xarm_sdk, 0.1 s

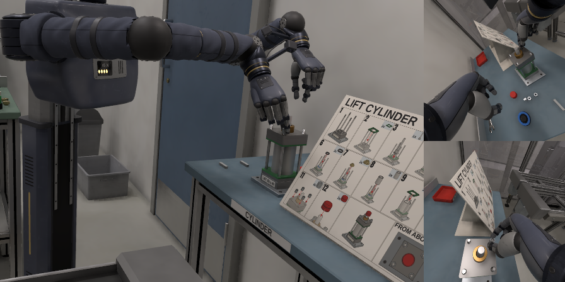R 603 111 169, 32 25 -91, 62 -79 0, 1, tips 15 35 124, 16 57 125, 6 44 69, -10 40 61, -21 40 54. L 545 330 215, 0 0 -100, -87 50 0, 12, tips 15 -28 124, 15 -66 126, 7 -43 74, -10 -40 66, -22 -39 59. Base. Camera 1055 -956 427, -51 82 -26, 84 54 9
right.set_servo_cartesian([603.1, 110.6, 168.6, -179.8, -23.9, 38.1])
right.set_gripper_position(7)
right.move_thumb(14.8, 34.9, 124.1)
right.move_index(16.1, 57.4, 125.4)
right.move_middle(6.5, 43.9, 68.9)
right.move_ring(-9.7, 40.0, 60.9)
right.move_little(-20.7, 39.7, 54.5)
left.set_servo_cartesian([544.8, 330.4, 215.1, 180.0, -0.1, -119.9])
left.set_gripper_position(105)
left.move_thumb(14.5, -27.7, 124.1)
left.move_index(14.9, -66.0, 125.5)
left.move_middle(6.6, -43.2, 74.2)
left.move_ring(-9.7, -40.3, 66.0)
left.move_little(-21.6, -39.2, 59.3)
base.move(0.0, 0.0, 0.0)

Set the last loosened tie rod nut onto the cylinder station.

right.set_servo_cartesian([602.3, 110.8, 171.2, -180.0, -21.8, 52.7])
right.set_gripper_position(0)
right.move_thumb(17.1, 51.2, 118.5)
right.move_index(19.1, 40.4, 119.4)
right.move_middle(6.5, 43.9, 65.9)
right.move_ring(-9.7, 41.0, 57.9)
right.move_little(-20.7, 39.7, 52.5)
left.set_servo_cartesian([544.0, 330.2, 215.6, 180.0, 0.0, -119.9])
left.move_thumb(14.5, -27.6, 124.2)
left.move_index(15.0, -65.3, 125.1)
left.move_middle(6.6, -43.3, 74.4)
left.move_ring(-9.8, -40.6, 65.7)
left.move_little(-21.2, -39.1, 58.5)
base.move(-0.1, 0.0, 0.0)
